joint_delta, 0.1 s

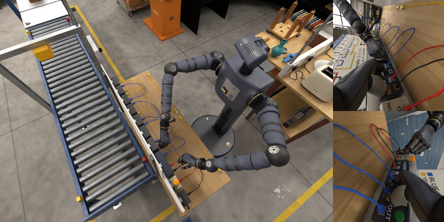R joints 98 15 -131 77 48 -3 10, 675 12 93, 65 3 -76, -1 100 3, 2, tips 16 35 124, 16 59 126, 7 45 63, -10 44 56, -22 42 51. L joints 117 42 -147 94 20 13 29, 628 203 138, 63 -3 -77, 2 100 -2, 14, tips 15 -26 125, 15 -67 125, 7 -43 74, -10 -40 66, -21 -39 59. Torso joints 764. Base. Camera 807 352 1227, -24 -43 -87, -85 52 -2

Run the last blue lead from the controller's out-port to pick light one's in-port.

R500502503505499497499498t500499500i500501500m500500500r500500500l500500500 L501501500501500499500499t500500500i500500500m500500500r500500500l500500499 B500500500
